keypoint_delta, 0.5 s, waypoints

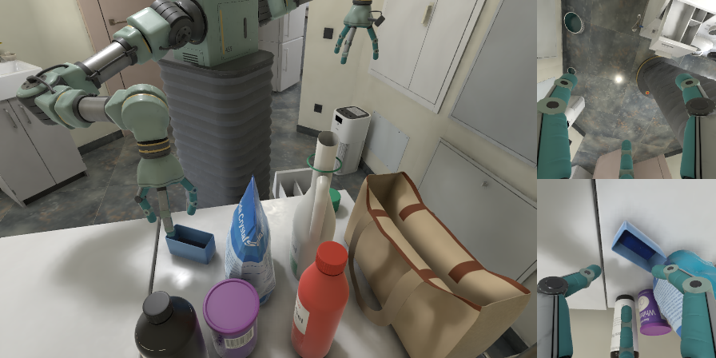R -209 443 428, 8 96 -26, 97 -14 -20, 81, tips 0 -48 147, 42 24 146, -42 24 146. L 296 231 1020, 0 100 0, -54 0 -84, 142, tips 0 82 147, 71 -41 147, -71 -41 147. Camera 1432, 1 61 79, 100 -2 0

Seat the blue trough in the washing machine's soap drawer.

R506508490478494576483522552t500500500i500500500m499500500 L500500501499500499500500499
